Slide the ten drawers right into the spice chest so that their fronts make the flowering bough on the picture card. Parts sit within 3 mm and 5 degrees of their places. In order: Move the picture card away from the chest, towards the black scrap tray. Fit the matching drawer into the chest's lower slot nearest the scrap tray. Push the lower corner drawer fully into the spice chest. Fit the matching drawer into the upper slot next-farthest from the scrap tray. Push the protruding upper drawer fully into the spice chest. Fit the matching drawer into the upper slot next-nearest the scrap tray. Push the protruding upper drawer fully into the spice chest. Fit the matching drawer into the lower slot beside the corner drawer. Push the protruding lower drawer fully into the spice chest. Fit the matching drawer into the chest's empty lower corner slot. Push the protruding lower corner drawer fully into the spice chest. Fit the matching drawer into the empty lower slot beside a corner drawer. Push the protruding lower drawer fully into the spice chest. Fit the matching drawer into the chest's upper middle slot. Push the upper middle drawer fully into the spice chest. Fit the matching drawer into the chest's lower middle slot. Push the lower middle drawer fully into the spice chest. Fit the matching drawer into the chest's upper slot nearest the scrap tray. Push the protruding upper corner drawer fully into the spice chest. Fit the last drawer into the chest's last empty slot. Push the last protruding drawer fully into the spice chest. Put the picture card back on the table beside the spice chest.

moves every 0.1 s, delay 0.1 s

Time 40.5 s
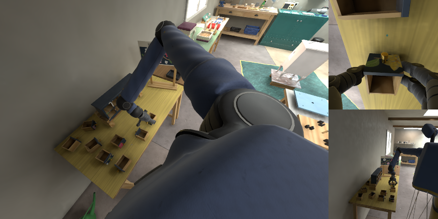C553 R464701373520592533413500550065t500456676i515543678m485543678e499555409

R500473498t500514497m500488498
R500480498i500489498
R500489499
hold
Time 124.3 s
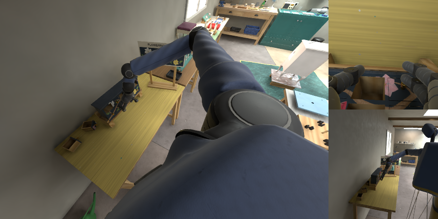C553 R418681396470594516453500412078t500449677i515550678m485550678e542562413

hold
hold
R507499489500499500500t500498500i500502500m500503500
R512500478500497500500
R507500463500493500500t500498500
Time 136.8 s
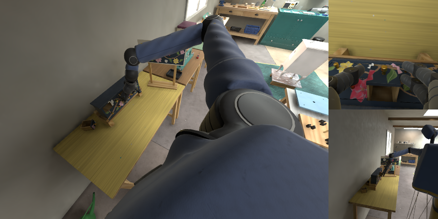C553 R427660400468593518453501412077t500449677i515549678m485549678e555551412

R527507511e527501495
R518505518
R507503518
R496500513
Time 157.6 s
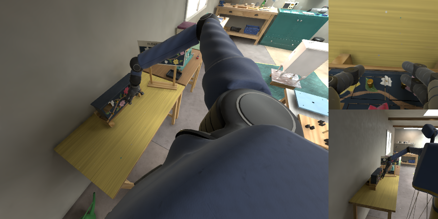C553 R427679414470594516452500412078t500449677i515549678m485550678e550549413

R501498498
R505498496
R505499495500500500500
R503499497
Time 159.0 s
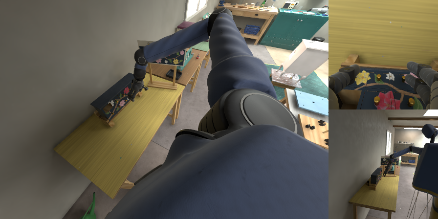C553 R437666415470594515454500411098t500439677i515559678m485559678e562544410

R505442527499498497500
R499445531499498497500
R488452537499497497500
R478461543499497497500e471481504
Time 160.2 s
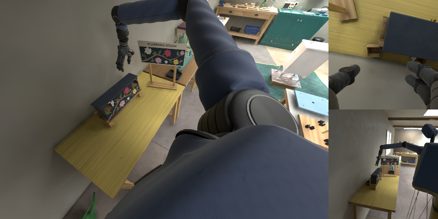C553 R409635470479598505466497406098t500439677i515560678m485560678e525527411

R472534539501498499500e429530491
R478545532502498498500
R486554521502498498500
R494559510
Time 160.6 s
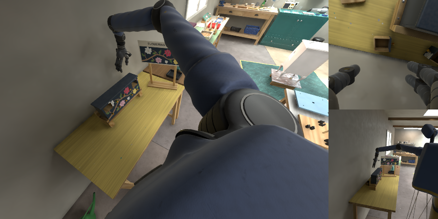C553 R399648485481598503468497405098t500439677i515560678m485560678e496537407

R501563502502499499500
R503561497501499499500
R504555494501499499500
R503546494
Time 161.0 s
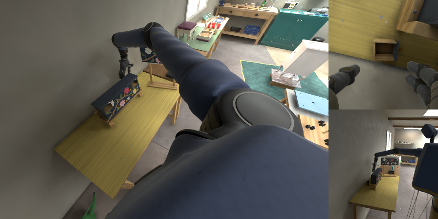C553 R398678487483598502471497404098t500439677i515560678m485560678e484556404

R503533495
R502521496
R502509497
hold
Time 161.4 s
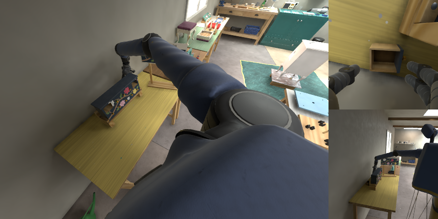C553 R399691486483599503471498404098t500439677i515560678m485560678e482566402

hold
R502503495
R502507493
R502511494
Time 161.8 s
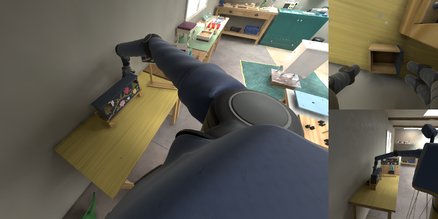C553 R399692486483598503471498404098t500439677i515560678m485560678e482567402

R502513496
R501516496
R501516497t500502500
R501514497t500505500i500498500m500498500
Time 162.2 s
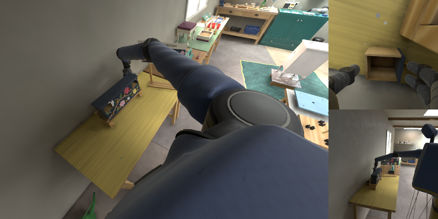C553 R399699485483598503471498404098t500439677i515560678m485560678e481571401

R502510498t500501500
R501503498t500503500
Rt500505500i500496500m500496500
Rt500499500i500500499m500500499
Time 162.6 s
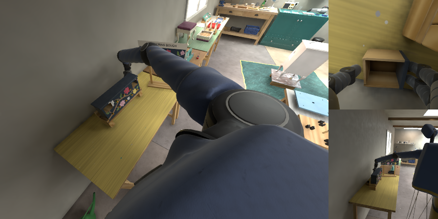C553 R399703485483598503471498404093t500442677i515558678m485558678e478576399

Rt500501500i500495500m500495500
Rt500502500i500495500m500495500
R502499496
Rt500504500i500495500m500495500
Rt500500499i500499500m500499500
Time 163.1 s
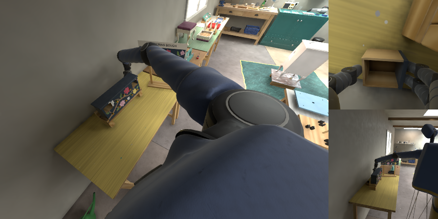C553 R399703485483598504471498404085t500445677i515553678m485553678e478576399

Rt500506500i500495500m500495500
Rt500512499i500491499m500491499
Rt500517498i500488499m500488499
R501494497
R501488497t500516498i500487499m500487499
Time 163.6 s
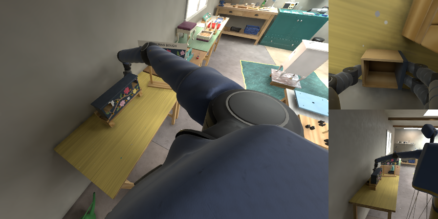C553 R399703485483598503471498404080t500448676i515551678m485550678e479575399

R502479497t500514499i500488499m500488499
R502471497t500512499i500489499m500489499
R502469497t500511499i500490499m500490499
R501475497t500510499i500491499m500491499e495489499
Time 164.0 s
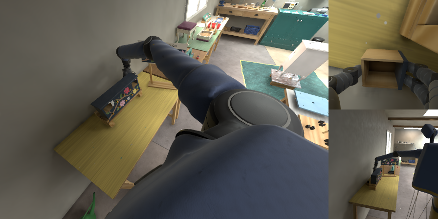C553 R399694485483598504471499404080t500448676i515551678m485550678e483569402

R501485498m500491500
R500493498
R501498497i500492500m500492500
hold
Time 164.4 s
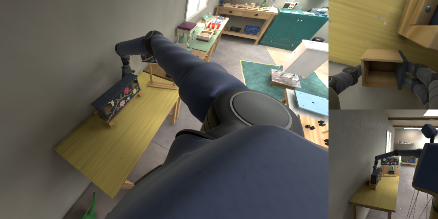C553 R399690485483598504471499404080t500448676i515550678m485550678e484564403

hold
hold
hold
R501497497
hold
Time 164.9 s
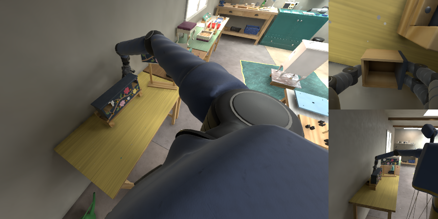C553 R399689485483598504471498404080t500448676i515551678m485550678e485564403

hold
hold
R501486498500499500500t500516499i500487499m500487499
R501473498500498500500t500517498i500486498m500486498
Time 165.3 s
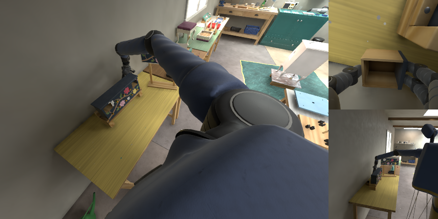C553 R399689485483598503471498404080t500448676i515551678m485550678e485563403

R501459499500497500500
R502451500500495500500t500517498
R502444501500493500500
R503442500500491500500
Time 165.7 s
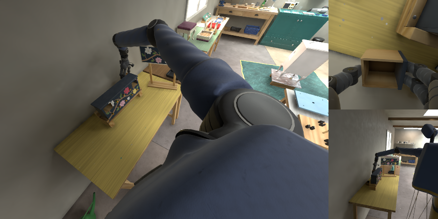C553 R399671486482598503477499403079t500448676i515550678m485550678e489553405

R504440499500490500500
R508439499499490499500
R513439496499489499500
R518440493500487500500
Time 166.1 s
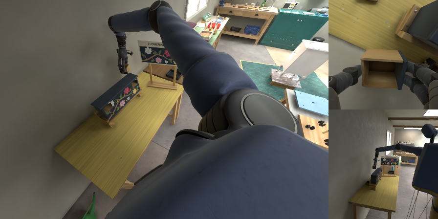C553 R402646486482598500492499400079t500448676i515550678m485550678e493538406

R529447489500487500500
R540456484499487499500
R548470479499486499500
R553484476499486500500
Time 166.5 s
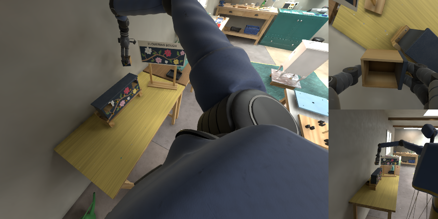C553 R415625482482598497511499401079t500448676i515550678m485550678e508521407

R556497474499486500500
R557506474499485500500
R555514473499484499500
R553521474499483499500
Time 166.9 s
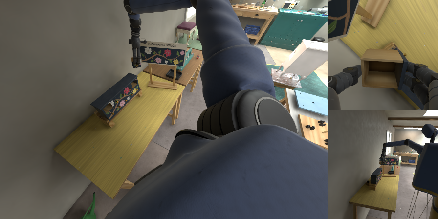C553 R438625471483598494533500406079t500448676i515550678m485550678e536516409

R547530476499481499500e538524502
R541537479499481500500
R531547480499482500500
R520552480499483500500
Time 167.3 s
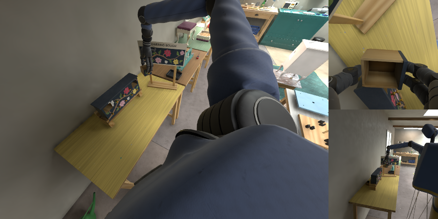C553 R458639462485598488557499418079t500448676i515550678m485550678e555523409

R513555475499484499500
R511553472500485500500e500520503
R509552470500486500500e498520503
R508551468500486500500e496520503
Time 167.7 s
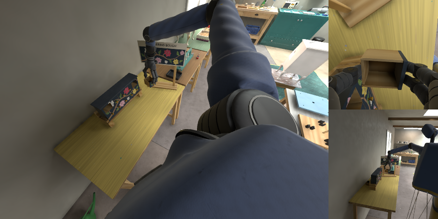C553 R464663452489598484575498434079t500448676i515550678m485550678e558532410

R504551469500487500500e491522504
R501551470500489501500e488523504
R499546477500491501500e491527504
R500540482500493500500e495534504
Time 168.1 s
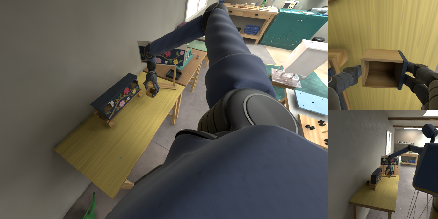C553 R465686439492598482586498449079t500448676i515550678m485550678e555540411

R500530489501496500500e497531502
R500520494e499525501
R500509498e500517500
hold
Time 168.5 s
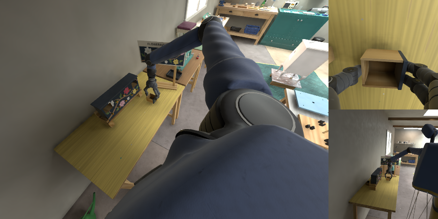C553 R465699436493598482589498454079t500448676i515550678m485550678e554552412

hold
hold
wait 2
R499498500
hold
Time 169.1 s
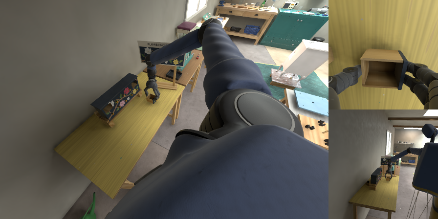C553 R465699436493598482589498454079t500448676i515550678m485550678e555554412

hold
hold
R500504498
R500509498
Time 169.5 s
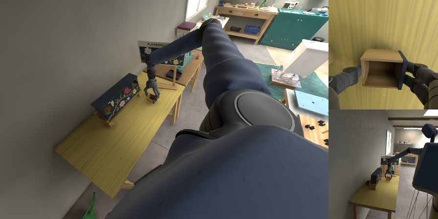C553 R465699436493598482589498454079t500448676i515550678m485550678e554554412

R500509498
R500506499t500513499i500490499m500490499
Rt500504500i500497500m500497500
Rt500499500i500501500m500501500
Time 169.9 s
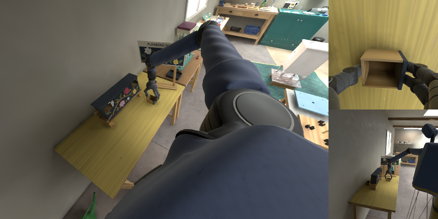C553 R465704436493598482589498454079t500448676i515550678m485550678e553556412

Rt500498500i500502500m500502500
Rt500497500i500503500m500503500
Rt500496500i500504500m500504500
Rt500494500i500506500m500507500
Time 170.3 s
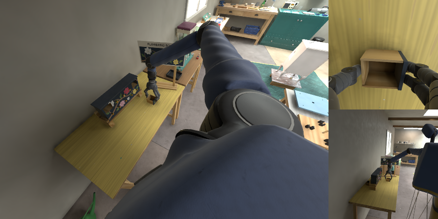C553 R465704436493598482589498454085t500445677i515553678m485552678e553556412

Rt500496500
hold
Rm500501500
hold
R500496499
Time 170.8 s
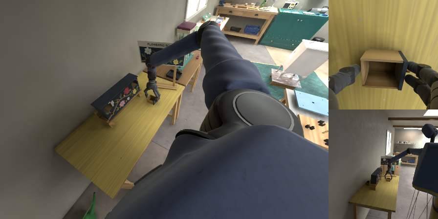C553 R465704436493598482589498454095t500440677i515558678m485558678e553556412

R499493498
R499486498
R500480498t500504500i500495500m500495500
R501479498500503501500t500505500i500494500
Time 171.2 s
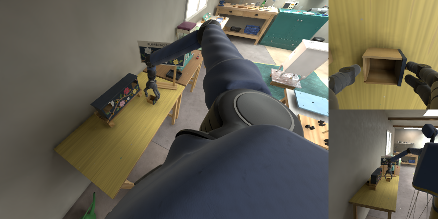C553 R465700436493598482589498454095t500440677i515558678m485558678e554555412

R502483498500508501500m500495500
R504489497499519502500t500503500m500497500
R504493496499529504500t500501500i500498500
R508496496499537506500t500506500i500495500m500495500e543511490
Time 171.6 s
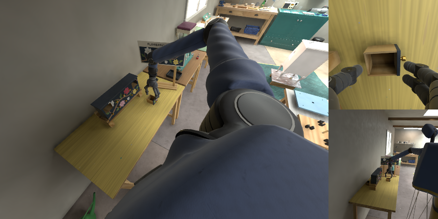C553 R466694436487598484577500437085t500445677i515552678m485553678e561553411

R507495495498540507500t500501500i500500501m500499500e543509488
R507495494498542507500i500501500e543511486
R506495494499542507500e539508486
R506496494499542507500
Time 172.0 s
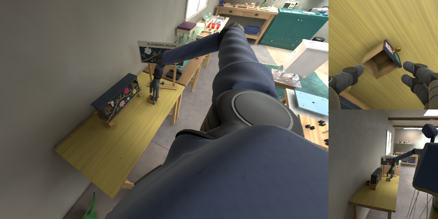C553 R467693434472596495527503404082t500447677i515551678m485551678e580556405

R505495494498541507500
R505496495498537507500
R504496495499532506500
R503497496499523504500
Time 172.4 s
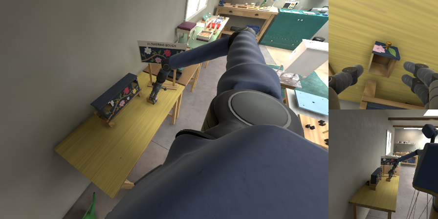C553 R469691433465593512470501405082t500447677i515552678m485551678e592559400

R501498497500514502500
R501498498500506501500
hold
R500498498500500500500
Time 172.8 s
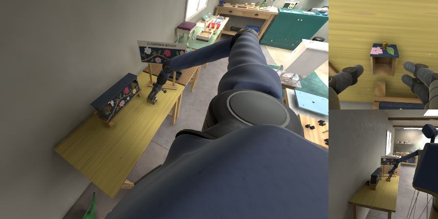C553 R470691433465592518453500412083t500447677i515552678m485551678e595560399

hold
hold
hold
R500506499e496500502
R501515499
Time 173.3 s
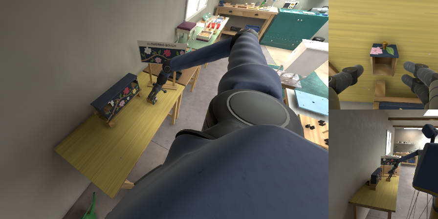C553 R470691433466592518453500412083t500447677i515552678m485551678e595560399

R500522499
R501526499t500501500i500499500m500499500
R501522499t500504500i500497500m500497500
R501516498t500501500i500499500m500499500
